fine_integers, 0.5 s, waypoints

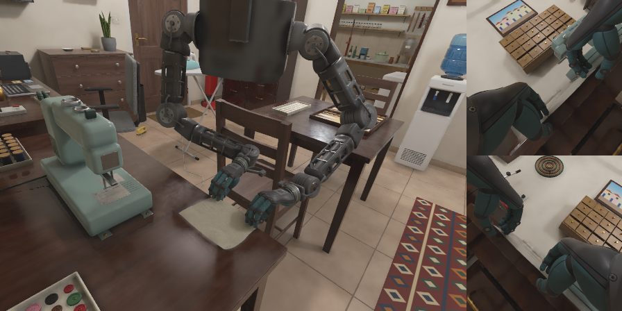R 364 38 1, 65 -30 -70, 70 -10 70, 18, tips 16 33 123, 21 65 125, 4 67 125, -12 64 122. L 441 166 1, 61 -38 -70, -47 54 -70, 16, tips 16 -33 123, 21 -65 125, 4 -65 125, -12 -62 122. Camera 998 200 512, -87 -18 -47, -24 97 8
36420,3755,59,18722,14881,4602,1825,1580,3298,12306,2063,6518,12487,392,6727,12494,-1226,6369,12170,44053,16582,84,-9906,23442,-8823,1638,1587,-3332,12281,2076,-6456,12496,367,-6484,12505,-1224,-6238,12190

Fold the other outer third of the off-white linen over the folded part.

36934,3647,1093,19008,15113,4437,922,1506,3462,12391,2060,5857,12496,394,5921,12495,-1227,5448,12177,44369,16214,1100,-10062,23752,-8496,773,1524,-3420,12384,2075,-5883,12489,367,-5585,12515,-1226,-5332,12198
